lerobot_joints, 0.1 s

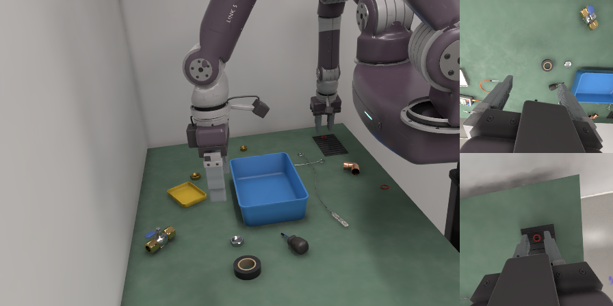R joints 78 62 29 84 5 -10 -1, 145 -592 843, 4 -25 -97, -99 -15 0, 32. L joints -5 27 21 101 0 31 5, 442 154 1071, 0 0 -100, 0 -100 0, 94. Torso joints 866. Base. Camera 349 881 1476, 8 -90 -43, -99 -5 -10
{"right_j1.pos": 77.7, "right_j2.pos": 61.8, "right_j3.pos": 29.2, "right_j4.pos": 84.2, "right_j5.pos": 5.1, "right_j6.pos": -9.7, "right_j7.pos": -1.3, "right_grip.pos": 34, "left_j1.pos": -4.9, "left_j2.pos": 27.3, "left_j3.pos": 21.2, "left_j4.pos": 100.7, "left_j5.pos": 0.1, "left_j6.pos": 30.8, "left_j7.pos": 4.9, "left_grip.pos": 100, "t1.pos": 865.8, "forward.pos": 0.0, "left.pos": 0.0, "turn_left.pos": 0.0}

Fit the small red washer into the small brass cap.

{"right_j1.pos": 77.4, "right_j2.pos": 64.6, "right_j3.pos": 29.0, "right_j4.pos": 81.9, "right_j5.pos": 6.6, "right_j6.pos": -10.5, "right_j7.pos": -2.2, "right_grip.pos": 34, "left_j1.pos": -4.9, "left_j2.pos": 27.3, "left_j3.pos": 21.2, "left_j4.pos": 100.7, "left_j5.pos": 0.1, "left_j6.pos": 30.9, "left_j7.pos": 4.9, "left_grip.pos": 100, "t1.pos": 865.8, "forward.pos": 0.1, "left.pos": 0.1, "turn_left.pos": 0.0}
